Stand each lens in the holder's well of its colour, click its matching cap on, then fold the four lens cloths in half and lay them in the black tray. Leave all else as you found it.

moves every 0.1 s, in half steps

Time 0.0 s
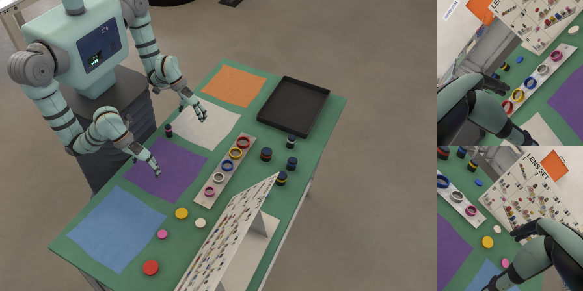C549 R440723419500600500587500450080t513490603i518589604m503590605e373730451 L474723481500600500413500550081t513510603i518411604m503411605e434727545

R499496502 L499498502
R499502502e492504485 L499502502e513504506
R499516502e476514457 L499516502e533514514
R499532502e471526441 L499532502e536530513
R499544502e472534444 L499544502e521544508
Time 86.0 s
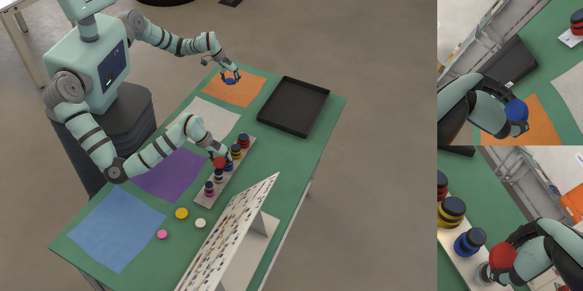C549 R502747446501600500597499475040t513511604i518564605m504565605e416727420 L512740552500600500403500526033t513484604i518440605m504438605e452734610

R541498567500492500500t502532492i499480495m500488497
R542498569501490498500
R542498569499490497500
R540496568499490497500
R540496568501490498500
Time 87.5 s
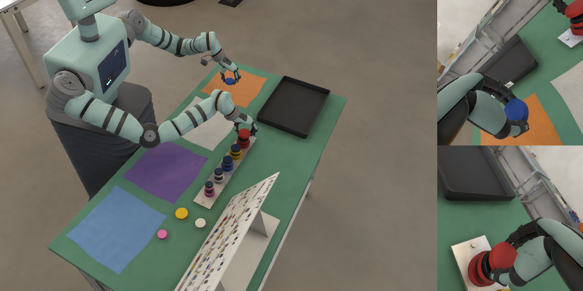C549 R526753486502600500600498493040t513511604i518564605m503565605e438718450 L512740552500600500404500526033t513484604i518440605m504438605e452734610

R496508498i499486497m501491498
R498502499
hold
hold
R496496498
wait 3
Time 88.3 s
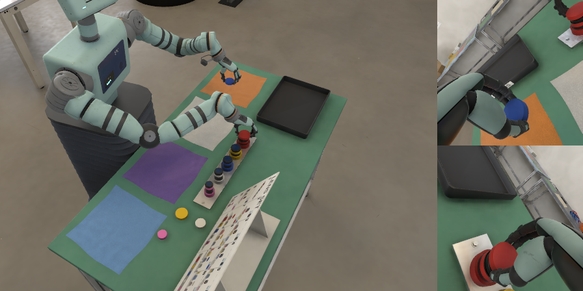C549 R527754486502600500600498493041t512511604i518564605m504565605e438718450 L512740552500600500404500526033t513484604i518440605m504438605e452734610

R495498497
hold
Rt502523496
R496496498
Lt503478495
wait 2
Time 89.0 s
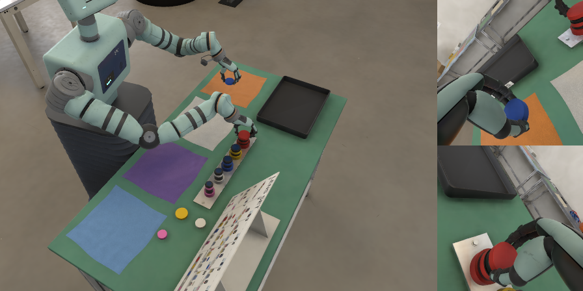C549 R526754486502600500600498493041t513511604i518564605m504565605e438719450 L512740552500600500404500526033t514484604i518440605m504438605e452734610

R496498498
hold
R496500500
R496500500
R496500500
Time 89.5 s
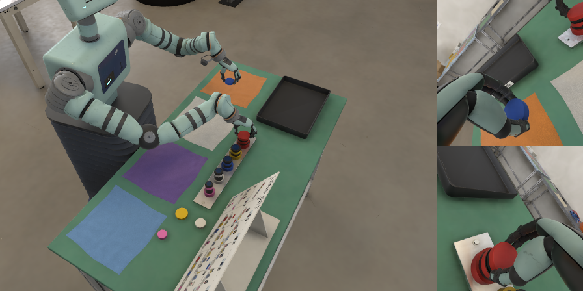C549 R526755486502600500600498493041t513511604i518564605m504565605e437719450 L512740552500600500404500526033t514485605i518440605m504438605e452734610

R496502498
R496504498
R496504498t503523495
R496504498
R498502499 Lt501478494
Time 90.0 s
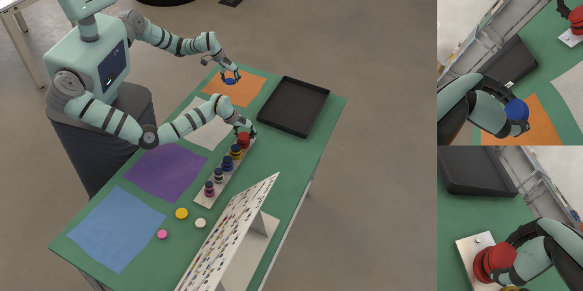C549 R526757486502600500600498493041t514511604i518564605m504565605e437720450 L512740553500600500404500526033t514485605i518440605m504438605e452734610

R498502499
R496504498t502525495i499485497
R496506498t502527494i499483496m500490497
R498508499t502530492i499481495m500489497
R498510499t502531492i499480495
